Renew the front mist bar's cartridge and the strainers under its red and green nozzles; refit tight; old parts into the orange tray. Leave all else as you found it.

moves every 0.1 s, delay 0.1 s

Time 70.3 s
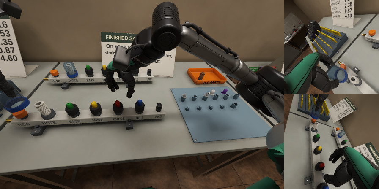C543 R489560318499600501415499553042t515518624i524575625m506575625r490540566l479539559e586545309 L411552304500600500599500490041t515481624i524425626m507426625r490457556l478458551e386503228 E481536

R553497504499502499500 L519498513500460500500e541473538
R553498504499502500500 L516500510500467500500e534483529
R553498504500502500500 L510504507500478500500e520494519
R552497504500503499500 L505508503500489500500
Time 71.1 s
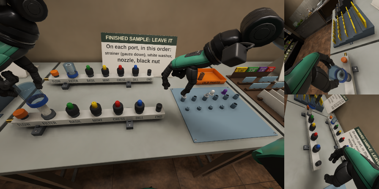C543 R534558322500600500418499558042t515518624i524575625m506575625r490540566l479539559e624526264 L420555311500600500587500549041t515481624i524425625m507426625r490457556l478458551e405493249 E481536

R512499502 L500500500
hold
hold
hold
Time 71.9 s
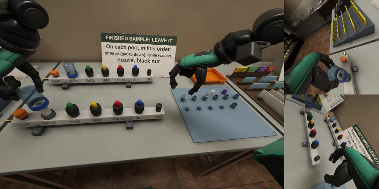C543 R537558323500600501419500559042t515518624i524575625m506575625r490540566l479539559e624525260 L419559310500600500587500548041t515481624i524425625m507426625r490457556l478458551e404494249 E481536

L500524500
L501518499
L500513499
L500510499
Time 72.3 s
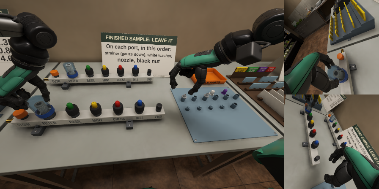C543 R537558323500600500419500559042t515518624i524575625m506575625r490540566l479539559e625525260 L419569310500600500588500548041t515481624i524425626m507426625r490457556l478458551e402498250 E481536

L500506500
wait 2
Lt501479496i498511498m500507499
Lt500493499i499504499m500503499
Lt500501500i500499500m500499500
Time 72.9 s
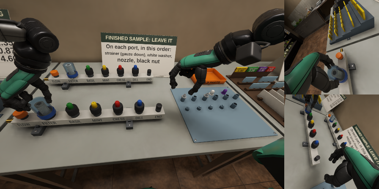C543 R537558323500600500419500559042t515518624i524575625m506575625r490540566l479539559e624525261 L419570310500600500588500548041t515483624i524425625m507427625r490457556l478458551e402499251 E481536

Lt500501500i500499500m500499500
Lt500501500i500498500m500498500
Lt500501500i500497500m500497500
Lt500504500i500495500m500495500r500501501l500501501
Lt500503500i500497500r500500503
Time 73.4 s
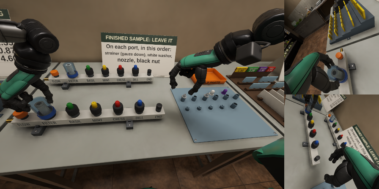C543 R537558323500600500419500559042t515518624i524575625m506575625r490540566l479539559e624525260 L419571310500600500588500548046t515485624i524423625m507425625r490457556l478458551e402499251 E481536

Lt500501500r500501504l501502505
Lr500501503l501501503
L500499500t500499500r500502506l501501506
L499499501t500499500l500501504
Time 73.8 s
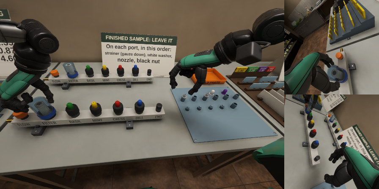C543 R537558323500600501419500559042t515518624i524575625m506575625r490540566l479539559e625525261 L419571310500600500587500548052t515487624i524420625m507421625r490458560l479460554e402499251 E481536

L498498502r500501504l500501504
Ll500500502
Lr500500501
L500500500
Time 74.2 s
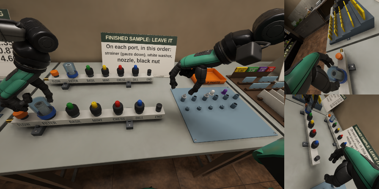C543 R537558323500600500419500559042t515518624i524575625m506575625r490540566l479539559e624525260 L418571311500600500587500548051t515487624i524420625m507421625r490459565l478461559e402499251 E481536

Lr500500501
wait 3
L499500500
Le502497500
hold
Lt500499500
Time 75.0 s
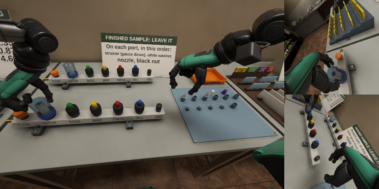C543 R537558323500600501419500559042t515518624i524575625m506575625r490540566l479539559e624525261 L418571311500600500588500548052t515487624i524420625m507421625r490459566l478461560e402499251 E481536

hold
Li500506500m500505500
L500500500500502500500t500499500i500511500m500511500
L500500500500506500500t500494500i500502500m499501500
L500500500500510500500t501479497i499505499m499504498r500500498l500500498
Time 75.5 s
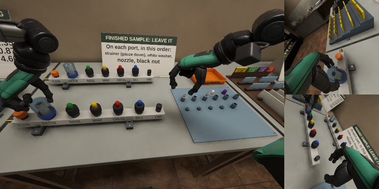C543 R537558323500600500419500559042t515518624i524575625m506575625r490540566l479539559e624525261 L418571311500600500588500547047t515487624i524425625m507425625r490459566l478461560e402499251 E481536

L501500500501517500500t503463490i498512497m499511495r500500497l501500497
L500500499500526500500t504455484i498519495m500518494
L499500498500536500500t503458484r500500497l501499497e486496478
L499500498501545500500t503455482i498524493m500522492r500500497
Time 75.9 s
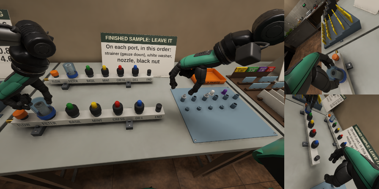C543 R537558323500600500419500559042t515518624i524575625m506575625r490540566l479539559e624525260 L418571311500600500597500524041t516481624i524426625m506426624r490460563l479461557e400498248 E481536

L499500498501551499500l500500498e469514463
L500500499500553499500r500500497l500500498e464525459
L501500499501554500500l500500498
L501500499501554500500
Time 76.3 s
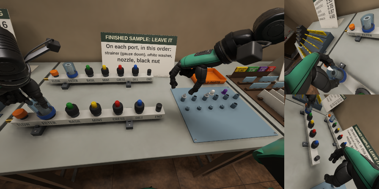C543 R537558323500600500419499559042t515518624i524575625m506575625r490540566l479539559e624525260 L418571311501600500589499455040t516481624i525426625m506426624r490460560l479460554e389502233 E481536

L501500498501553500500r500499497l500499498
L501500498501553500500
L501499499501552499500
L501499499502549499500
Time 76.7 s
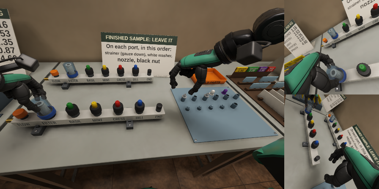C543 R537558323500600500419500559042t515518624i524575625m506575625r490540566l479539559e625525260 L418571311499600499531500405040t516480624i525426625m506425624r490459557l478459552e379515215 E481536

L501499499502547499500i496524493m499523492r499499499l500499499
L500499499501546500500
L500499500501546500500e498511510
L499499500501548500500
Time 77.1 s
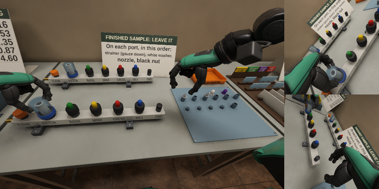C543 R537558323500600500419500559042t515518624i524575625m506575625r490540566l479539559e625525260 L418571311499600499462499408040t515480624i524426625m505425625r490458556l478458551e377521210 E481536

L499500500501551499500
L499500500501552500500
L499500500500553500500e509499541
L499500500500553500500
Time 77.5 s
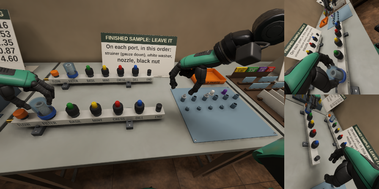C543 R537558323500600501419500559042t515518624i524575625m506575625r490540566l479539559e624525261 L418571311499600500409500458040t515480624i524426625m505426625r490458556l478458551e378524221 E481536

L499500500500553500500e517498545
L499500500500553500500
R500500499 L499500499500553501500e524494543
L499500499500553501500t503462486i498522494m501520493r500499499
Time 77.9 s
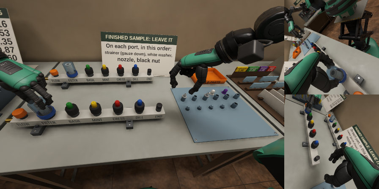C543 R537557322500600501419500559042t515518624i524575625m506575625r490540566l479539559e625525260 L418571310500600500406500535040t515480624i524426625m505426625r490458556l478458551e385523240 E481536

L499500499500553501500t503466489i498519495m501518494e524493532
L499500499500553501500e523486524
L499500499500550501500r500499500e523474518
L498500499500533500500t504464488i497520495m500519494e515479509
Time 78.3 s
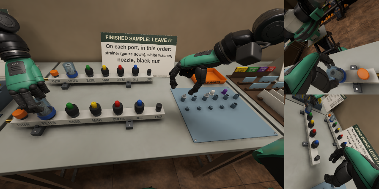C543 R537558322500600500419500559042t515518624i524575625m506575625r490540566l479539559e624525260 L418571311500600501459500591040t514481624i524426625m506426625r490457555l478458551e395520254 E481536

L498500499500514500500t504463488
Lt504461486m500520493
Lt505457483i497522493m500521492
Lt506455482i497523493m499522492
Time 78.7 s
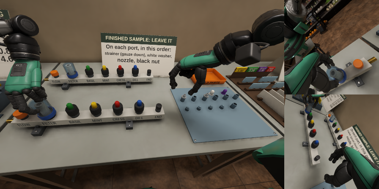C543 R537558323500600500419500559042t515518624i524575625m506575625r490540566l479539559e624525260 L418572311500600500488500599040t514481624i524426625m506426625r490457556l478458551e399515257 E481536

hold
Lt505463487i498519495m500518493
L499500499500498500500t502485497i499507499m501507498
L499500499500496500500t500501500i500499500m501500500
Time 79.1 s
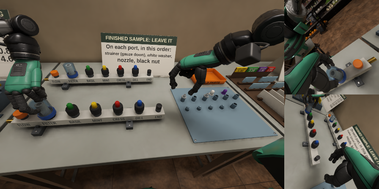C543 R537558323500600500419500559042t515518624i524575625m506575625r490540566l479539559e624525260 L418572311500600500488500599040t514481624i524426625m505426625r490457556l478458551e399514257 E481536

L499500499500492500500t500501500m501499500
L499500500500487500500t501501500i500498500m501498500
L499500500500478499500t501501500i500498500m500498500e494500495
Re500503501 L500500500501469499500t502504500i500495500m500495500r500501501l500500501
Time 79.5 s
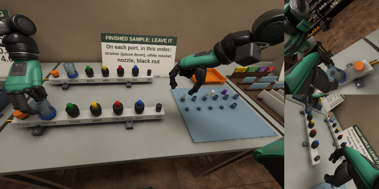C543 R537558323500600500419500559042t515518624i524575625m506575625r490540566l479539559e624525261 L418571311499600500478500598045t513485624i524425625m506424625r490457556l478458551e398515257 E481536

L500499500501460500500t501505500i500495500m500494500r500502504l500502504
Re500503501 L500500500500452500500t501502500i500497500m500494500l500501503e480502476
L501499500500448499500m500499500r500502506l500501504
L501499499500447499500t501498500m500502500r500500504
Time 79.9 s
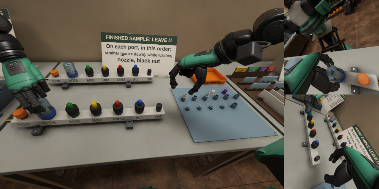C543 R537558322500600501419499559042t515518624i524575625m506575625r490540566l479539559e625525260 L418571311499600500429499570055t514488624i524420625m506418625r490459559l478459554e392515250 E481536

L500499499500447499500r500500504l501502504
L500499500501447499500m500502500r500500502
L501499500501447499500r500500502l501501503
L501499499501447499500r500500502e486503453
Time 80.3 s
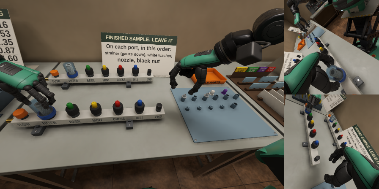C543 R537558323500600500419500559042t515518624i524575625m506575625r490540566l479539559e625525261 L418571311499600499400499500052t515487624i524420625m506419625r490459564l478461558e383517232 E481536

L501499499501449499500
L502499500501450499500r500501501
L502498500500452499500
L502498500500455499500
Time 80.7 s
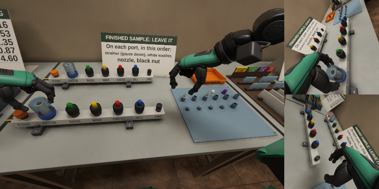C543 R537558323500600500419500559042t515518624i524575625m506575625r490540566l479539559e625526261 L418572311499600500429499430052t515487624i524420625m506420625r490459566l479461559e378518215 E481536

L502500499500457499500e498506488
L501500499499457500500e498509499
L500500500499455500500e499506509
L500500501499452500500
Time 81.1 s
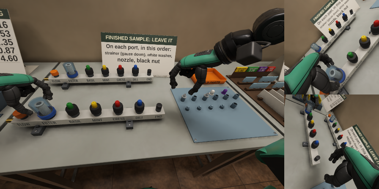C543 R537558323500600500419500559042t515518624i524575625m506575625r490540566l479539559e625526261 L418571310500600500487500401052t515487624i524420625m506420625r490460566l479461559e377520209 E481536

L500501501499449500500
L499500501499447501500e513475541
L499500500499447501500
L498499500499447501500
